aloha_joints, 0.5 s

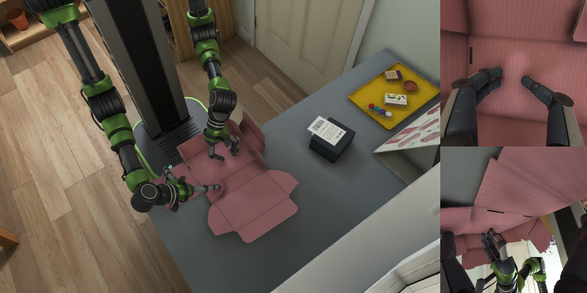R joints 9 20 63 57 -85 147, 526 -129 754, -47 56 -68, -79 -61 5, 126, tips 0 -101 128, 12 102 129, -12 102 129. L joints -21 1 96 29 -71 98, 517 27 740, 34 7 -94, -3 -100 -9, 31, tips 0 21 143, 12 -26 147, -12 -28 145. Torso joints 584. Base. Camera 1076 -256 1845, -47 22 -86, 55 83 -9
[-0.365, 0.021, 1.673, 0.514, -1.233, 1.707, 0.25, 0.000, 0.021, 0.143, 0.012, -0.026, 0.147, -0.012, -0.028, 0.145, 0.153, 0.354, 1.098, 0.990, -1.485, 2.559, 1.00, 0.000, -0.101, 0.128, 0.012, 0.102, 0.129, -0.012, 0.102, 0.129, 0.584, 0.000, 0.000, 0.000]

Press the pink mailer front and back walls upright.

[-0.362, 0.019, 1.650, 0.528, -1.215, 1.690, 0.29, 0.000, 0.027, 0.145, 0.012, -0.026, 0.147, -0.012, -0.026, 0.147, 0.267, 0.436, 1.032, 0.918, -1.599, 2.432, 1.00, 0.000, -0.103, 0.127, 0.012, 0.102, 0.129, -0.012, 0.102, 0.129, 0.583, 0.000, 0.000, 0.000]
